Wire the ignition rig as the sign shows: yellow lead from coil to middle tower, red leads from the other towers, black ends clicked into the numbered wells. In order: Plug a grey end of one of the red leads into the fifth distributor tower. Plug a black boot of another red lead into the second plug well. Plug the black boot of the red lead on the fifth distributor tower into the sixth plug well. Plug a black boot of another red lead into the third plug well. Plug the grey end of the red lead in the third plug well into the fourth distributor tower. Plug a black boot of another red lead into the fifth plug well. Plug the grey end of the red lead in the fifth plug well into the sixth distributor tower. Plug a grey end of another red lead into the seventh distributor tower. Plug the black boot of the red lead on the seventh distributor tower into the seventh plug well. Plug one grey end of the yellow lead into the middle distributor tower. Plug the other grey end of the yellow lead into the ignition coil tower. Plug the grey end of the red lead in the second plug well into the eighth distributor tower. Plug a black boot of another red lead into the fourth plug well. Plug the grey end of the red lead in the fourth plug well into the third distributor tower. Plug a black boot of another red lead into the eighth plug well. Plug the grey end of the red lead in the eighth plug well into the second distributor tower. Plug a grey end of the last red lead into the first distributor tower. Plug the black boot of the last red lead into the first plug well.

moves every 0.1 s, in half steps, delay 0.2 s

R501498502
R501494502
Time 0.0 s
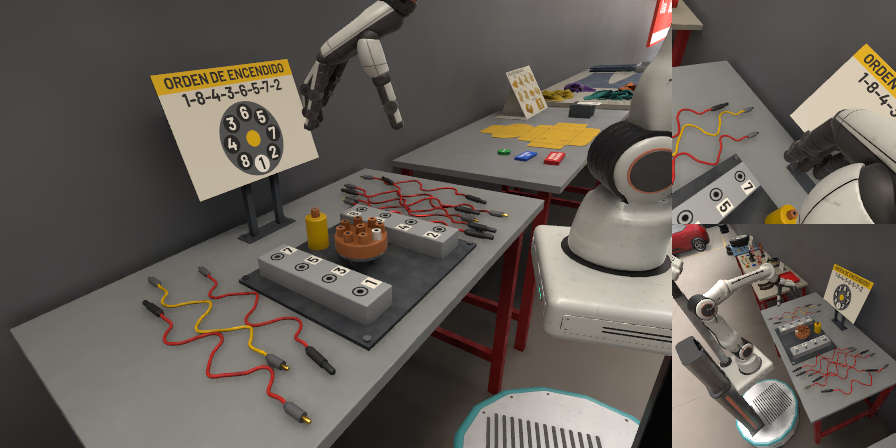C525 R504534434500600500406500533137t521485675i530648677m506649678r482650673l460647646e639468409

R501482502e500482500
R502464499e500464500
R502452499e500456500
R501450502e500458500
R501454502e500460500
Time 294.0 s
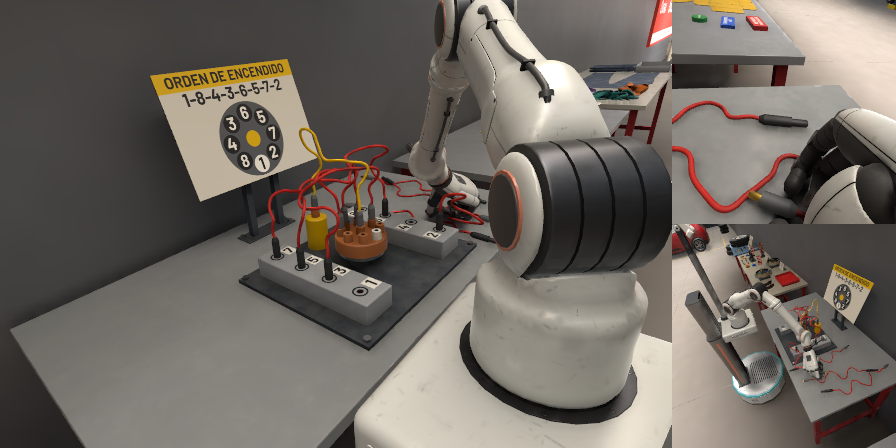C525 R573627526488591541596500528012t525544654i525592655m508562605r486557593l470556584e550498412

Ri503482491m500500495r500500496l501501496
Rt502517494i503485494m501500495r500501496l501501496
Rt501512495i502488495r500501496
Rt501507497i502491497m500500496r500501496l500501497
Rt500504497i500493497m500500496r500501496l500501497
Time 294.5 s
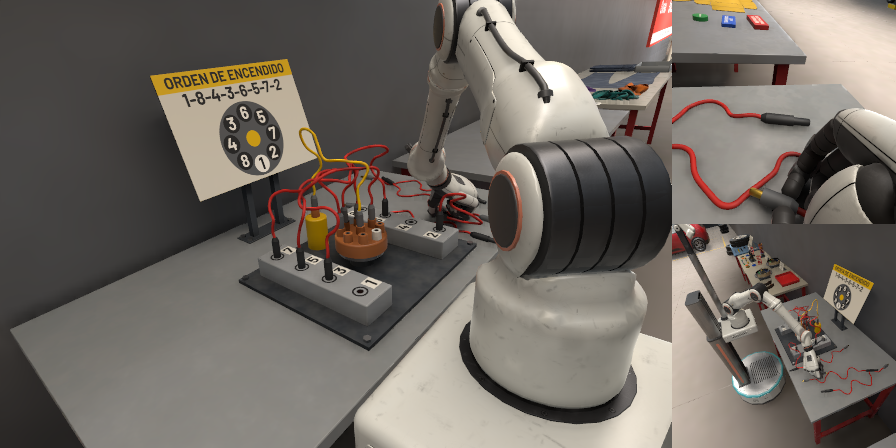C525 R572627526488591541596500528000t526553652i527584654m509561597r486558587l470557578e550498412

Rm500500496r500501496l500501497
Rt500509497i501489497m500501496r500501496l500501497
R500494497t501510497r499501497
R502470496500500497500m500502498r499502498l500501498
R508442494500498494500i502490495m500502498
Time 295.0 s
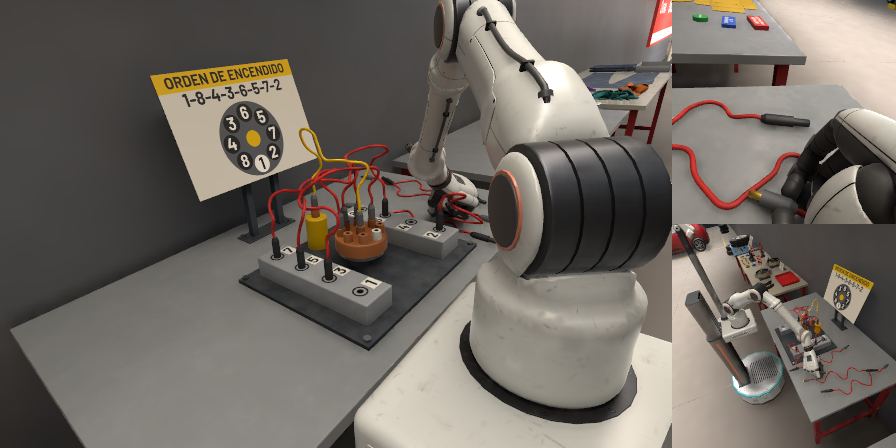C525 R573627526488591541596500528000t525552653i526583655m509562590r486559580l469559573e550498412

R530420483497488481500t501512495i502488494r500502499
R555416469494478465500t501511495i502490494
R564416461495472457500t502514494i503487493
R559418461495472457500t502516492i503484491
R546416461496470459500t503519490i504482489
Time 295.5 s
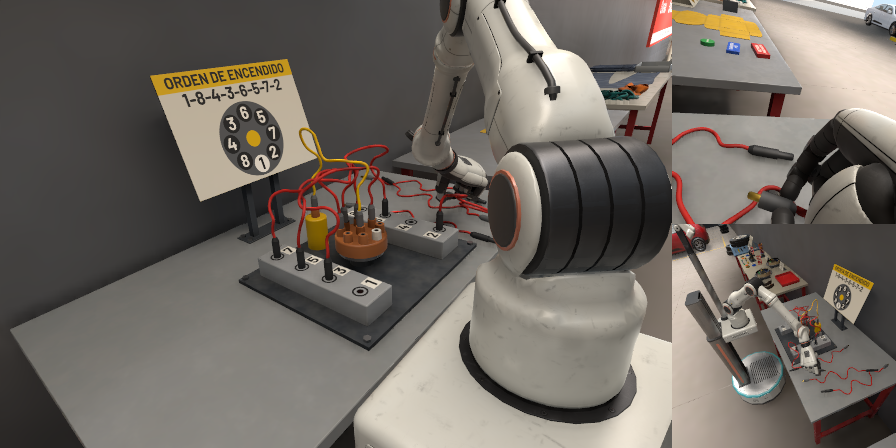C525 R582610522501592538590483540000t525552653i526583655m509564589r486561579l469560572e552484404

R531410463499468459500t503521489i504479488
R513408468503468461500t503524487i503477486
R498412473503468463500t503526485i501476484
R486416478503466463500t504527485i503474484
R478420480504464465500
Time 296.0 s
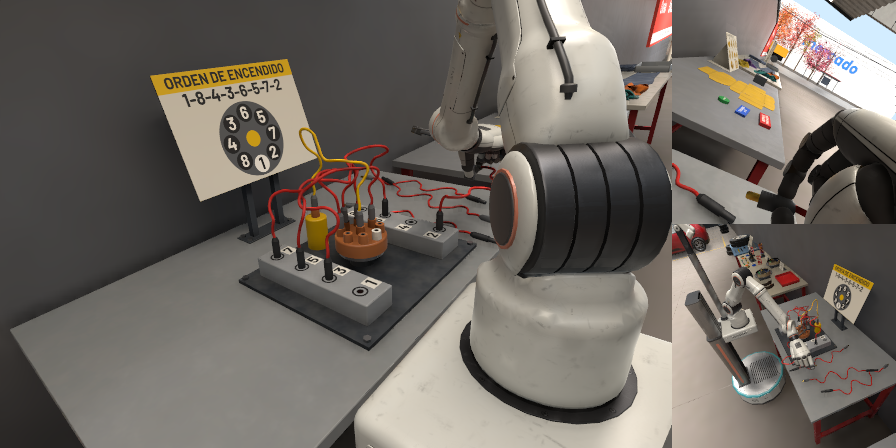C525 R592583512527586543558450565000t525553653i528583655m509564589r486561579l469560572e554469389

R469424479504462465500
R466428479506462466500
R462434477506464466500
R458438475506464466500
R454444473506462466500
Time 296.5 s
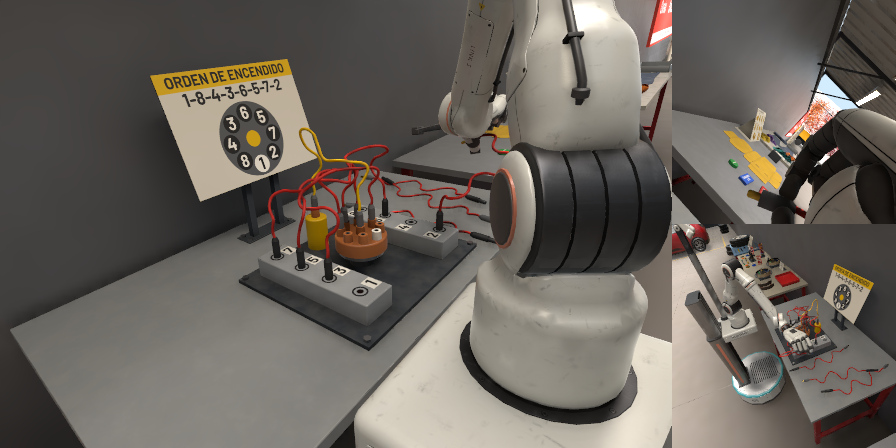C525 R584562507538573557513435575000t525553653i527583656m509564589r486561579l469560572e554459374

R453452472506462466500
R450460469504462465500
R449468465504462465500
R447478459503462466500
R447490453503462466500
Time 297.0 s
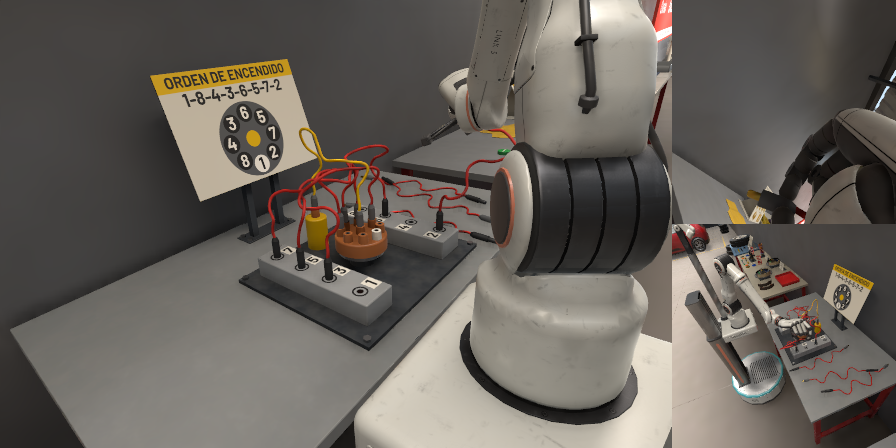C525 R572549501538558572469434569000t525553653i527583656m509564589r486561579l469560572e554454362

R450502450503462466500
R450514448501460467500
R452524446500460469500
R456528445500460469500
R460534447501458470500
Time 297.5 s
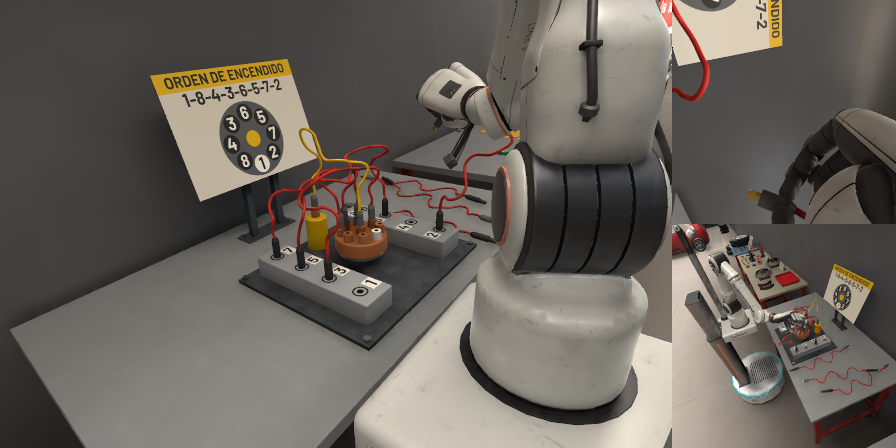C525 R558548488526545586428450548000t525553653i527583656m509564589r486561579l469560572e555451354

R462538449502458472500
R464544449501456473500
R464546449499454474500
R466548450499454477500
R466550450500454479500
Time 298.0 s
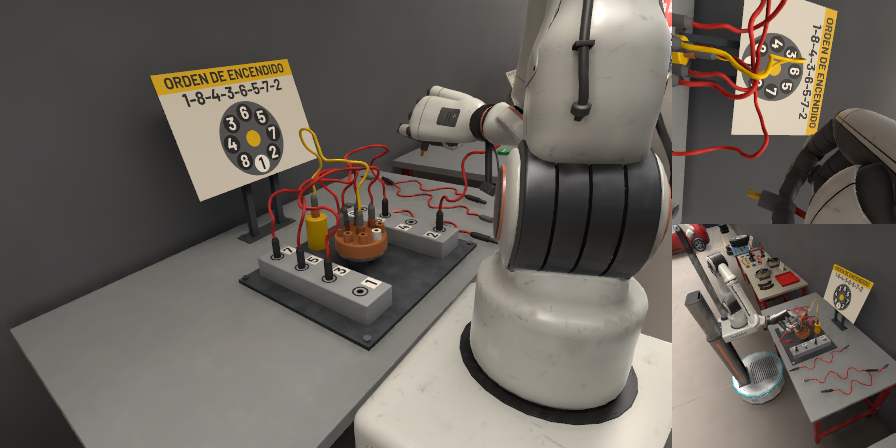C525 R546558474502538593404474513000t525553653i527583656m509564589r486561579l469560572e559453357

R467552452500452482500t505527485
R467554455500450484500
R466556460500450487500
R465556464498450488500
R461556475498450488500
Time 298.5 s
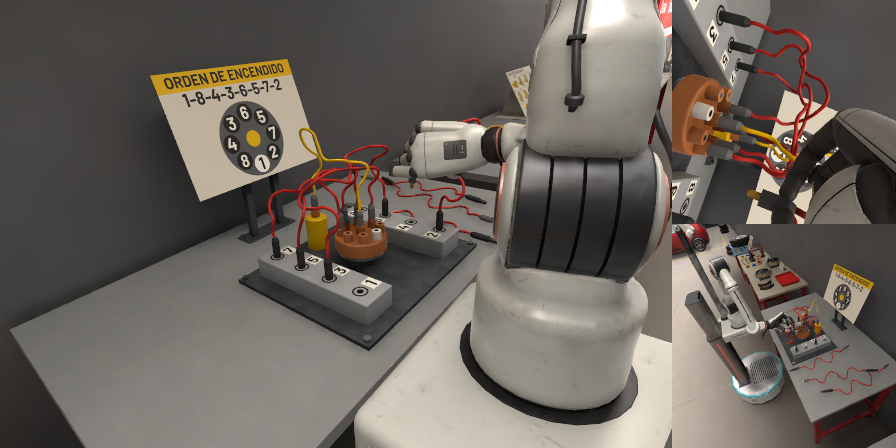C525 R534572460468538587405492469000t525553654i527583656m509564589r486561579l469560572e566458369

R455550491499454490500
R450538516499470493500
R450524537
R459514538
R474506528
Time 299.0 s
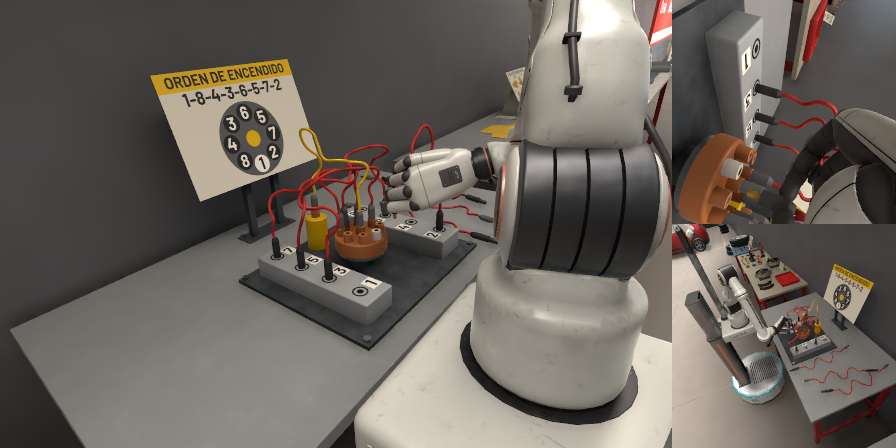C525 R521585457442541570423500436000t525553654i527583656m509564589r486561579l469560572e566467384

R489500515
hold
Rt505525485i504475484
Rt504521488i503478487m500501499r499501498l500501499
Rt504517491i503482490m500501497r499501497l500501498
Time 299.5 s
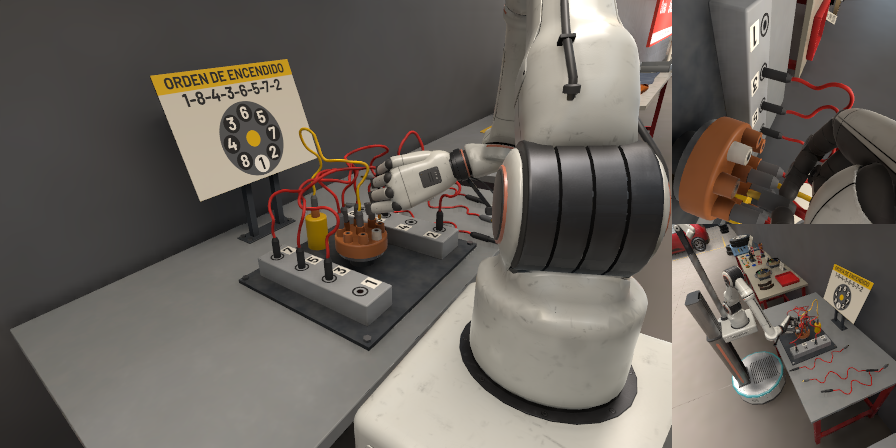C525 R516587462442542570423499436000t525553654i527583656m509564589r486561579l469560572e564468386

R500502497503500503500t503513494i501486493r499502498
R502508496508500506500t502512495i499487493m500500499r500501500l501500500
R503514497509500508500m500500502r500500501l501499501
R502514496507500505500
R500510497
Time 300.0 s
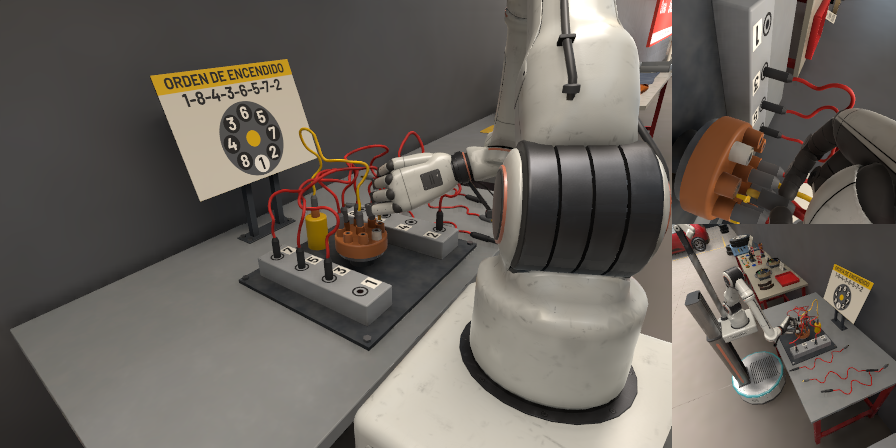C525 R517588462441538571423499436000t527553654i526583656m509565586r485562577l468561570e566471389

R499508498t502513494m500499501r500500501l501500501
R500508500t501512494
Rt502513494
Rt502516492i503484491
Rt503519490i504481489
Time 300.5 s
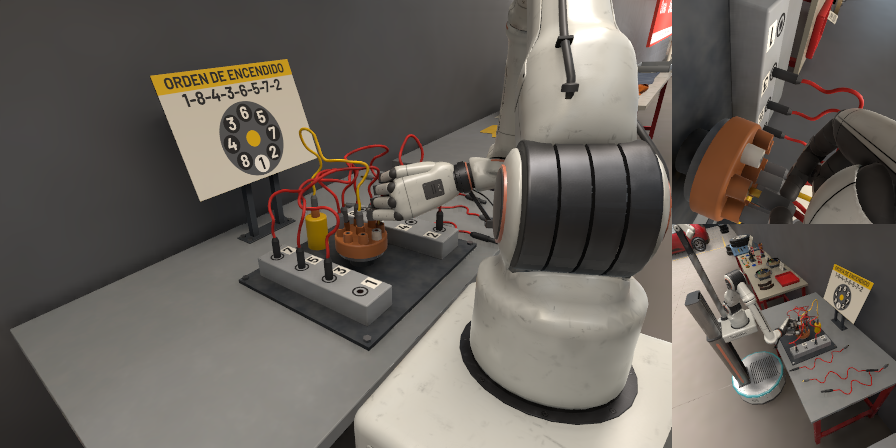C525 R517590462440535572423499436000t526553654i526583656m509564588r486562579l469560572e567472391

Rt503522489i504478487
R499502498t504526486i506475484
R500496500t504527485i505473482
R500488500t504524486i503475484
R500486497t503520489i504480488m500501498r499501498l500501499
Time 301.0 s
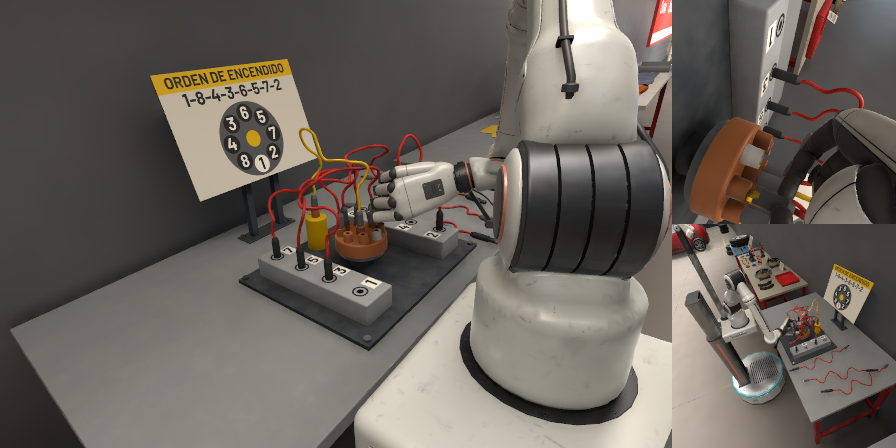C525 R517590462440536572423499437000t526553654i526583656m509564589r486562579l469560572e566472390

R499490496t503516492i504483491m500501497r499501497l500501498
R499494498t502512495i501487493m500501498
Rm500500501r500500499l501499500
Rr500500501l501499501
hold
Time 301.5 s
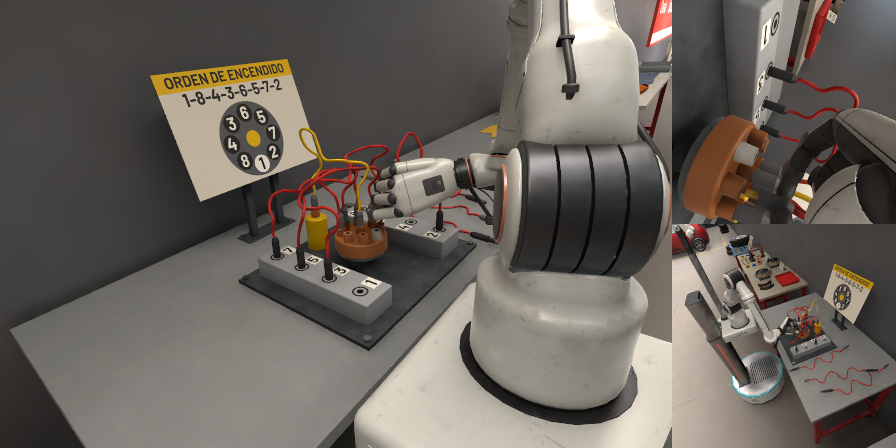C525 R517588462440535572423499437000t527553654i527583656m509565586r485562577l468561570e566471389

hold
hold
R500500497
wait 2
R499498498504500489500t501512494m500499501r500499501l501499501
R497500497507500481500
R499502496t502515492i503485491
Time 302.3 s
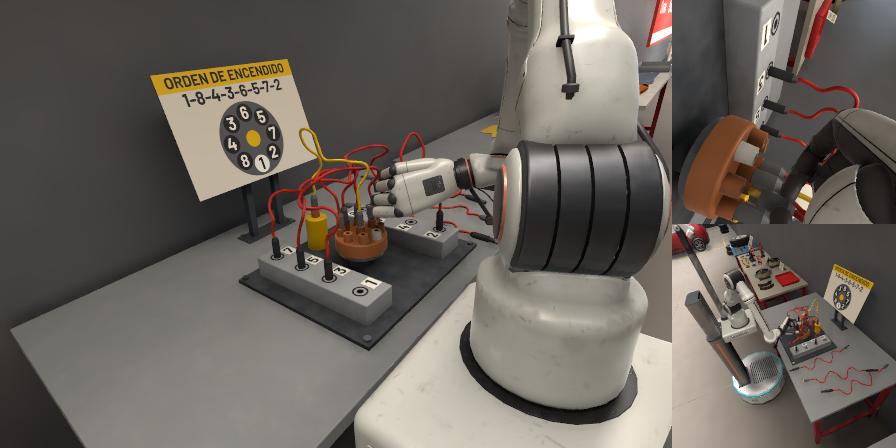C525 R517588462441536572423500437000t527553654i526583656m509565588r485562578l468560571e565470388

R500506497t502515493
R500508500499500498500t501512494i502487493
R499508498
hold
hold
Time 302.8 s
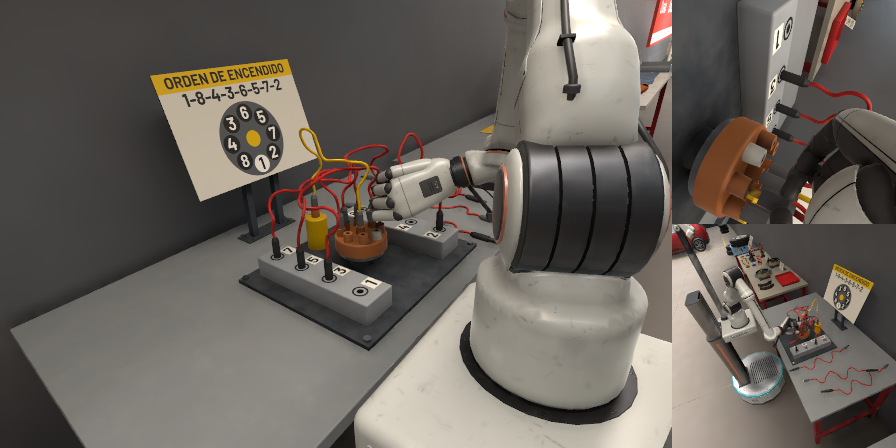C525 R517590462443539573423508436000t526553654i526583656m509564589r486561579l468559572e564469387

hold
R500502500
R500506500
R500510497t501513494i503486492
R500512497t502516492i504483490
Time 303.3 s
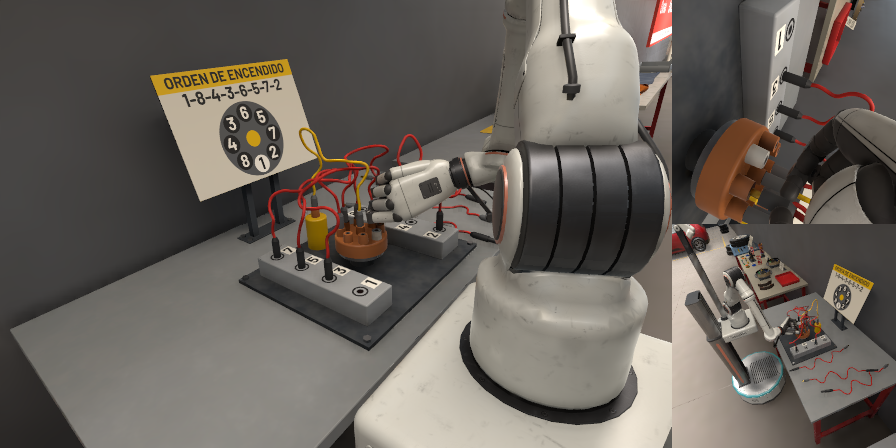C525 R517591462444539573423508436000t526553654i526583656m509564589r486561579l468559572e564469388

R500514500t503519490i504480488
R498514501t503521489i504478486
R501516502t504524487i502474483
R501516502t506526485i503472481
R500518503t506526485i504473483
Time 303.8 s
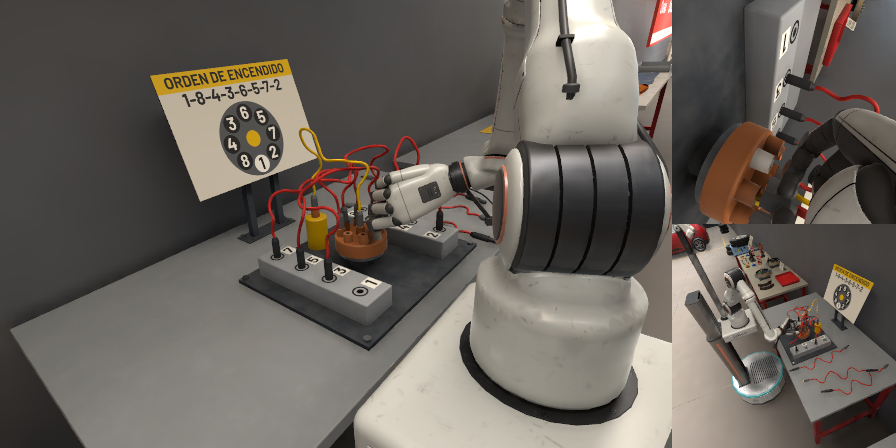C525 R516593462443539573423508436000t523554653i527583656m509564589r486561579l468559572e565471389

R500522503i505473483
R498524501
R498524501
R497526503
R497530503
